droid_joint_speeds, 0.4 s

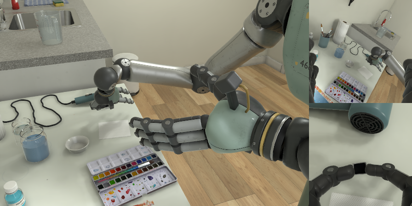R joints 19 31 8 84 -46 -105 -161, 519 -586 45, -6 -61 -79, -99 -9 15, 13, tips 0 -17 129, 23 96 134, 0 14 131, -23 96 134. L joints 28 51 -19 138 -38 -8 -170, 493 32 400, 48 -87 -7, -80 -47 37, 126, tips 0 76 145, 23 -74 147, 0 -74 147, -23 -74 147. Torso joints 680. Camera 647 400 630, -27 -82 -51, -95 32 0

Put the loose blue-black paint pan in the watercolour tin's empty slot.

[-0.20, -0.04, 0.07, 0.39, -0.58, 0.22, 0.01, 0.92, 0.000, 0.000, 0.000, 0.000, 0.000, 0.000, 0.000, 0.000, 0.000, 0.000, 0.000, 0.000, 0.00, 0.00, 0.00, 0.00, 0.00, 0.00, 0.00, 0.00, 0.000, 0.000, 0.000, 0.000, 0.000, 0.000, 0.000, 0.000, 0.000, 0.000, 0.000, 0.000, 0.000]
